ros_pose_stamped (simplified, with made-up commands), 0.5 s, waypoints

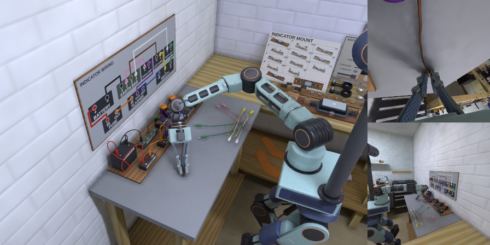R 496 156 23, -35 54 -77, -84 -54 0, 11. Base. Camera 147 967 1009, 31 -71 -63, -92 -40 0
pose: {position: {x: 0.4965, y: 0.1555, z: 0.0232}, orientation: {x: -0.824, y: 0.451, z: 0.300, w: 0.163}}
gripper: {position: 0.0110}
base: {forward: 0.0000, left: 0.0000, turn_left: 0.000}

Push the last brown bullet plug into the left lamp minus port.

pose: {position: {x: 0.4950, y: 0.1218, z: 0.1039}, orientation: {x: -0.863, y: 0.441, z: 0.212, w: 0.128}}
gripper: {position: 0.0001}
base: {forward: 0.0001, left: 0.0001, turn_left: 0.000}
